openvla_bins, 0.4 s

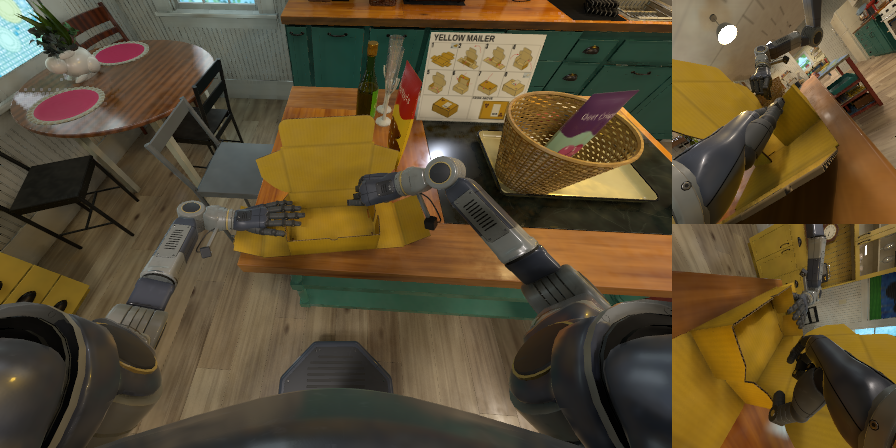R 83 -69 680, -18 0 98, -97 19 -18, 29, tips 16 16 107, 16 77 108, 6 44 74, -10 40 66, -21 39 60. L -166 27 724, 60 36 72, -80 36 48, 22, tips 56 -104 74, 23 -132 109, 4 -151 105, -18 -145 97, -44 -120 88. Base. Head 0 57. Camera 627, 0 -54 -84

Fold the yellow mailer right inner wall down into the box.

143 120 119 126 128 128 78 128 128 128 128 128 128 128 128 128 128 128 128 128 128 128 128 128 128 128 128 128 53 128 128 128 128 128 128 128 128 128 128 128 128 135 123 123 128 128 128 128 128
